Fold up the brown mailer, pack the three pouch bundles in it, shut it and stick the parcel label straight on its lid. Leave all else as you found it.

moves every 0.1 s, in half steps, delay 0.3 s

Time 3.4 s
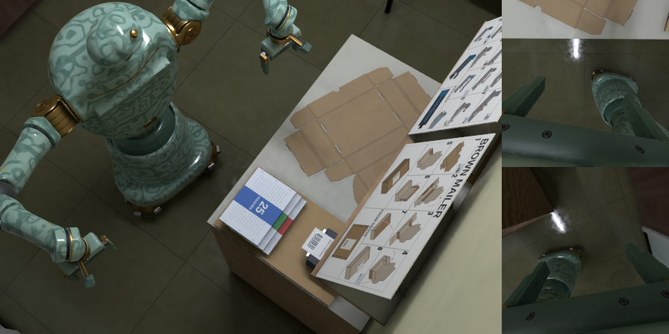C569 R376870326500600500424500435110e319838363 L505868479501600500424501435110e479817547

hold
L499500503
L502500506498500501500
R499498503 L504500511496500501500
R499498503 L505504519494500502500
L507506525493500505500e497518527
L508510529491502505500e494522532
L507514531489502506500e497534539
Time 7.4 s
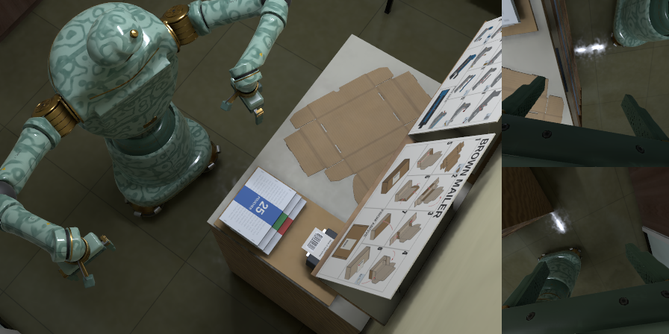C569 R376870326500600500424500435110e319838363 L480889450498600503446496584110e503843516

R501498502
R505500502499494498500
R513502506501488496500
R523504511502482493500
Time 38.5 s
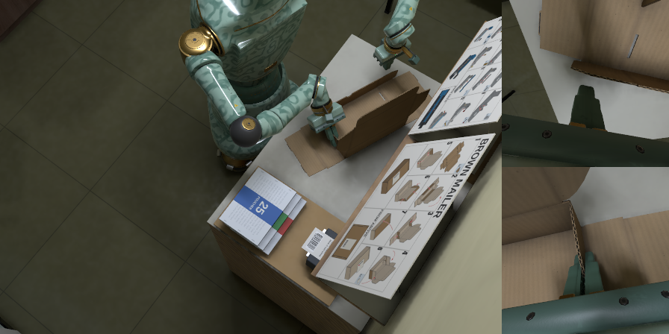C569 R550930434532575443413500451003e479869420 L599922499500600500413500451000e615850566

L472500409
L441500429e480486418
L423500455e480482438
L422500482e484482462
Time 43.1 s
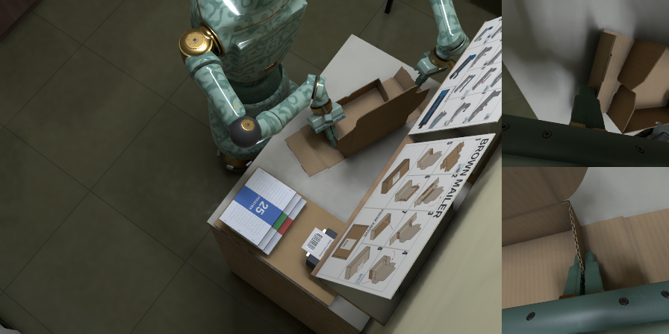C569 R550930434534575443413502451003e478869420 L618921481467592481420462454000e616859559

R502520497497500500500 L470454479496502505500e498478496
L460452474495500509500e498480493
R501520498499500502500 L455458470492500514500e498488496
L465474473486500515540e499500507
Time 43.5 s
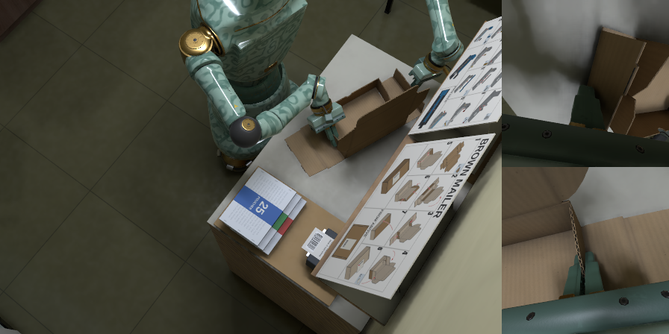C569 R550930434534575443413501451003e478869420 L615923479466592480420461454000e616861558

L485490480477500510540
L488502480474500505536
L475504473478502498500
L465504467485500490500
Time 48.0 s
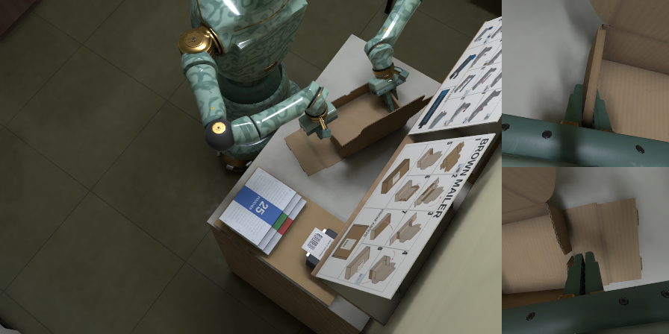C569 R533915432517598494415512449000e455862412 L601927465532577444413500451009e616860555

R436552462514498498500 L507508498493498502500
R466566479507500501500 L507508498492498504500
R491556493
R498528499
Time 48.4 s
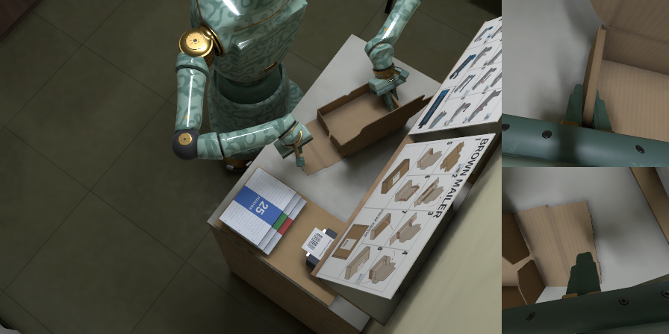C569 R515924422519598510415521451000e433870411 L601927465530577443413498451009e616860556

hold
hold
hold
R505502509500502500500
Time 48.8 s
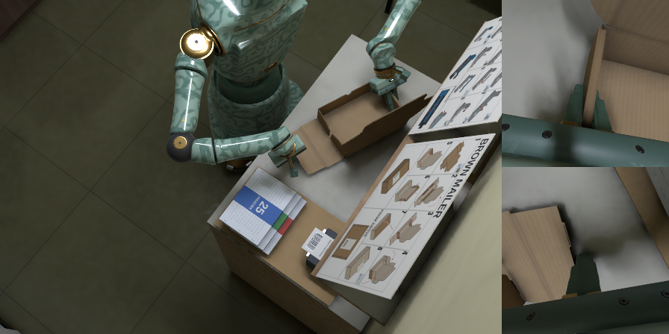C569 R513931421518598511415521452000e432874412 L601927465529577443413496451009e616860557

R511502519500504500500
R512482514504504495500
R514458511506502489500
R525444517508500483500
R542444525510498480500
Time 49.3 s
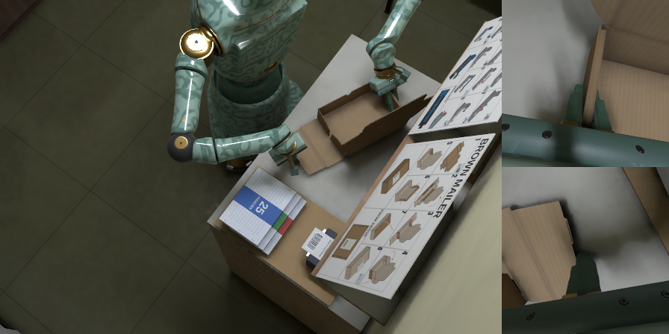C569 R514931423518598510414521453000e432874412 L601927465529577443413496451009e616860557

R554472532511498483500
R558506533508500486500
R544544524
R526564513502500497500
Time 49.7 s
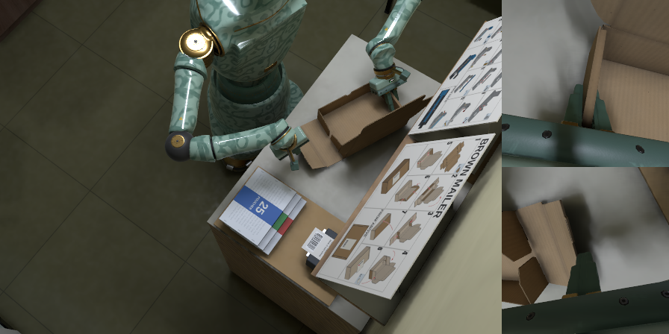C569 R520920427530594516417534455000e433872412 L602927465530577443413498450009e616860556

R515532510 L500508497494500501500e502504504
R515482510 L500508497497500498500
R526454515501498496500 L500508497497500495500
R537450521505498491500 L500508497497500495500
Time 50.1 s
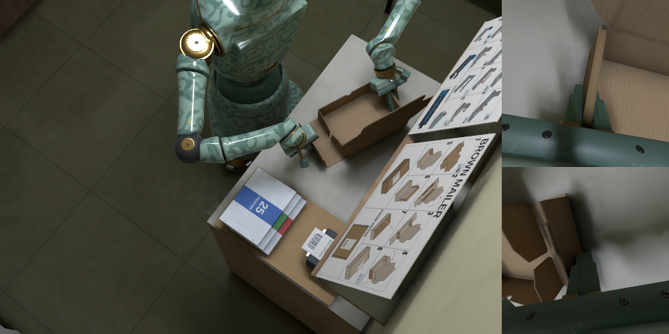C569 R528928431534592518419539456000e438878412 L602927465530577443413498450009e616860556

R543454526507500488500
R544464525508500483540
R533480513502500478540 L500508497
R519496502493500477536
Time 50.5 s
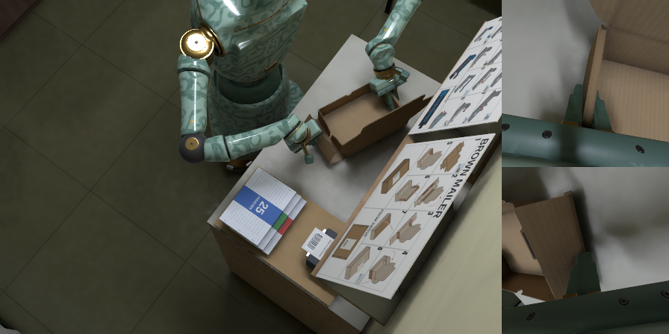C569 R532921433536591520420541456000e441875411 L602927465531577444413500451009e615859555

R525502504488500480500
R541502512485500486500
R548504517482500494500
R542506515481502498500e550506504
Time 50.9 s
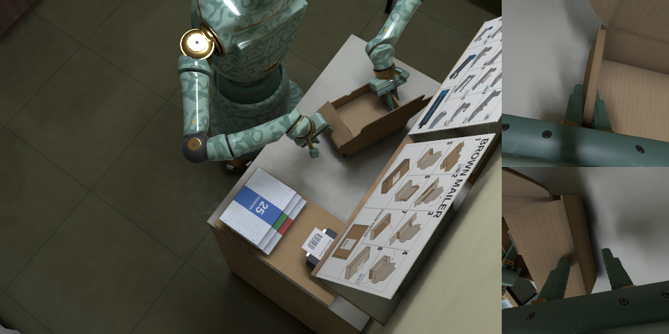C569 R540916436551584519428553456048e442878412 L602927465531577444413500451009e615859555

R527512508482502504500
R513516503484504510500
R506516499485506513500
R504516498485506513500
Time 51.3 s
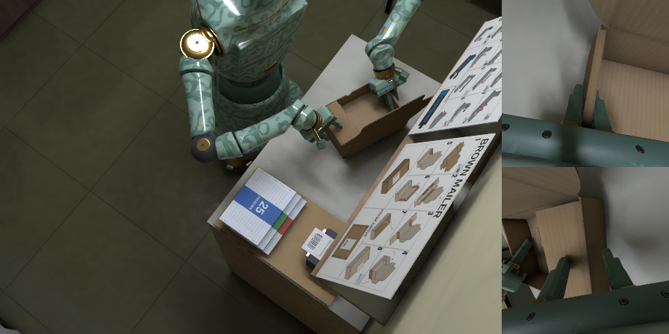C569 R549917439554584508430550449048e452879412 L602927465531577444413500451009e616859555

R504516498485504513500
R501516498485506513500
R501516498486506512500
R501516498485506513497
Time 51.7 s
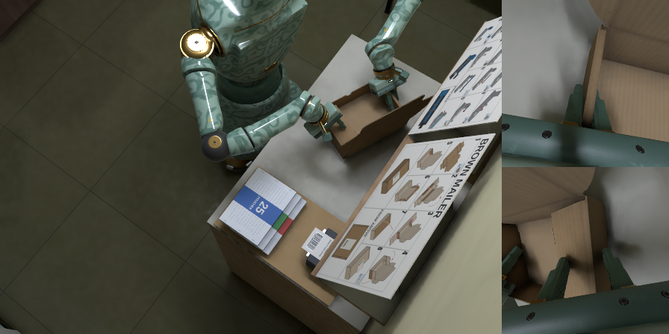C569 R550920440547588496424538447048e460875413 L602927465531577444413500451009e616859555

R500520497481508518500
R498526496477510520494
R495528493476510517500
R493528492477510513486
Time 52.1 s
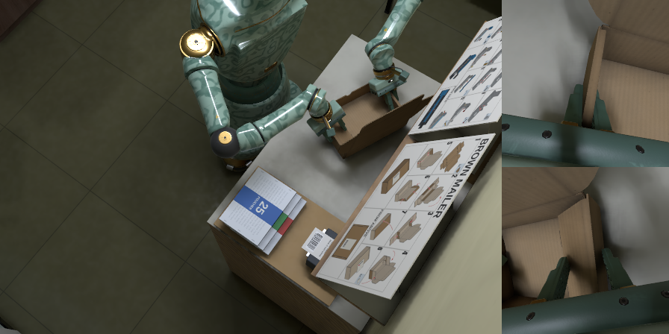C569 R551923439537591483419524447046e468872415 L602927465531577444413500451009e616859555

R490516490480508510500
R493506492482506506490
R489498489489504504490
R486492489496500502490
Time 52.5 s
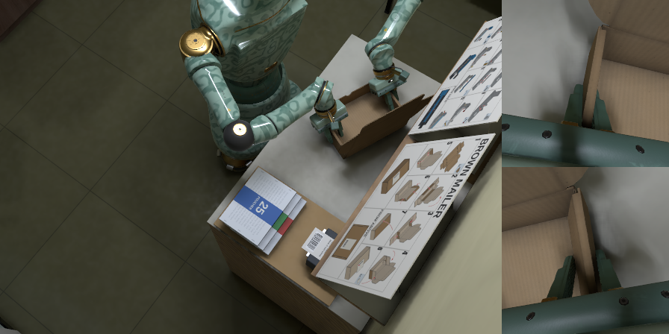C569 R550928438525590465413505451027e476868419 L601927465532577444413500451009e615859555

R487494490498500503490
R494496495498500503490
R498498496498500503492
R497500498499500502493
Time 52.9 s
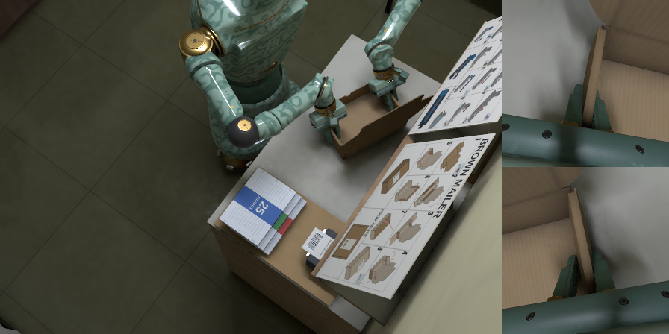C569 R548927437524588459412502452018e476867419 L601927464531577444413499451009e616859554

R498500499499500502494
R500498500500500500495
hold
hold
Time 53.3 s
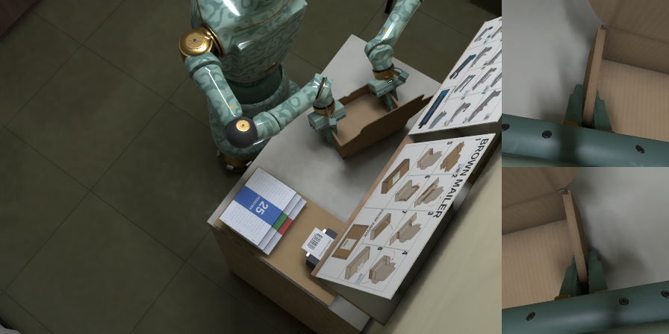C569 R547927436523588458412500452009e476866419 L601927464531577444413499450009e615859554

R501506498489500494508
R502516497477500487500
R504518495472500483500
R504518495477500487500
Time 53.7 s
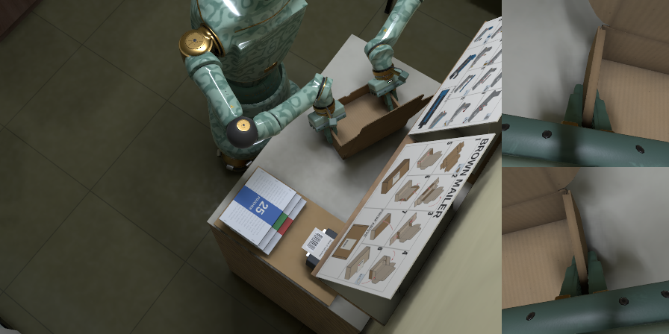C569 R547927436523588458412500452009e476866419 L601927464531576444413499450009e615859554

R502520497485500493500
R498524499
R496526499
R494526498
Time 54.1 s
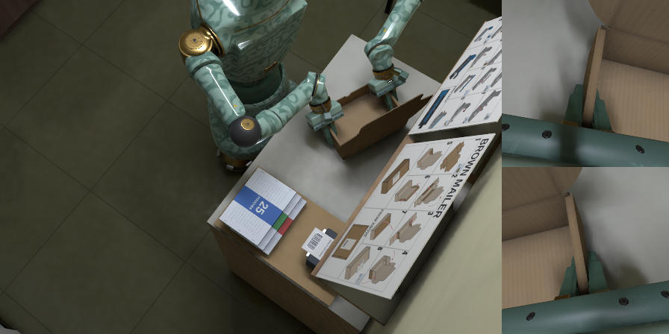C569 R548929435531577444412500452010e479868420 L601927464531577444413499450009e615859554

hold
R495526496
hold
hold
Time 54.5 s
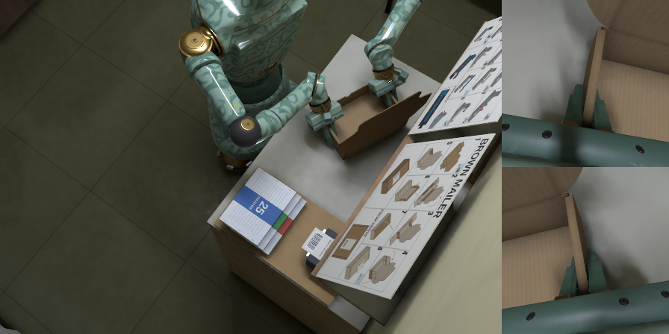C569 R548929435531577444412500452010e478868420 L601927464531577444413499451009e615859554

R498512499497498498490 L503504502497498498500
R503500500500496500500 L502500504498496499500
R508498493498490499500 L497498510500490500500
R511496489498484499500 L495498516500484500500
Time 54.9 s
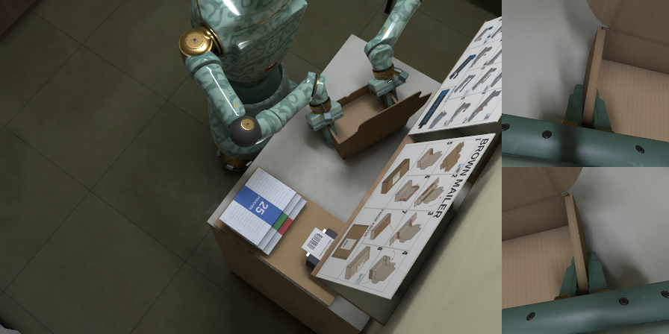C569 R548929435530578445412500452010e478868420 L601927464531577444413499451009e615859554

R511498489498482499500 L492500517501482498500
R513498490500484500500 L492500517501484498500
R511498493501486498500 L495500513500488500500
R508498496500492497526 L495498509500492500526
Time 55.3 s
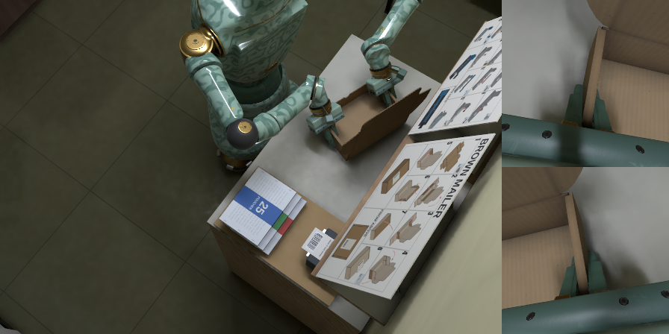C569 R550929433536577448418500443009e475869418 L600927467537577447419500442009e615859553

R503492500 L498492506500496500500
R500488500500498500500 L499488502
R500490500
hold
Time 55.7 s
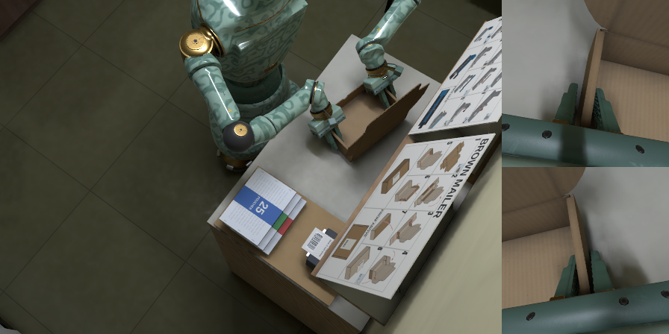C569 R552928432540577450422500438035e473870417 L599926469541577450423499436035e615859552

hold
hold
hold
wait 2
L499498502
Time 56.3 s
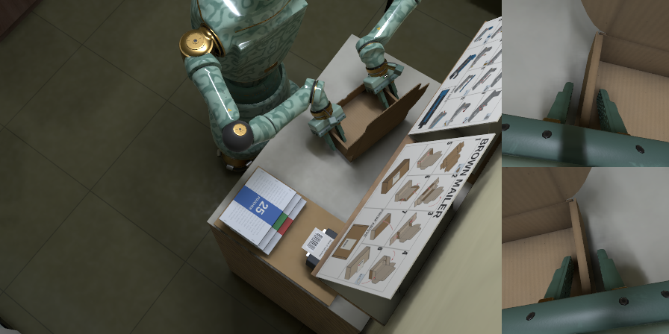C569 R552927432540577451422500437035e473869417 L599925469541577450423499436035e615858552

L498498503
L498498503
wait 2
R499498502 L500498500
R499490502e493504502 L499490502e499504504
R499474502e489500507 L499474502e497508513
R499460502e487488510 L498462503498500499500e495504519
